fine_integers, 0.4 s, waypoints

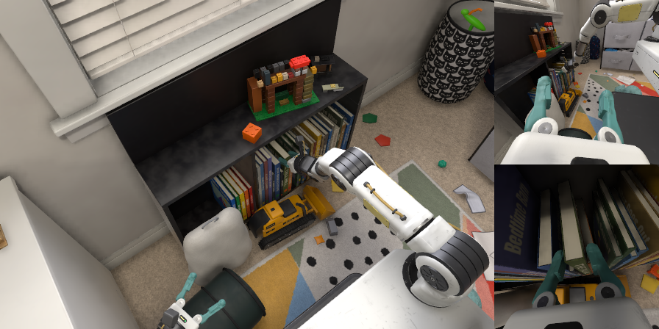R 650 -251 347, 82 0 -57, 0 -100 0, 30. L 337 246 618, 28 -96 -7, -92 -24 -32, 72. Camera 64 267 1468, 48 -29 -83, -58 -81 -6
64962,-25147,34658,27838,36,14520,2976,33674,24605,61832,13285,-13969,15928,7200

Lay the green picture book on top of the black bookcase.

67897,-25006,32695,27818,22,14538,2969,33673,24604,61848,13280,-13983,15935,7200
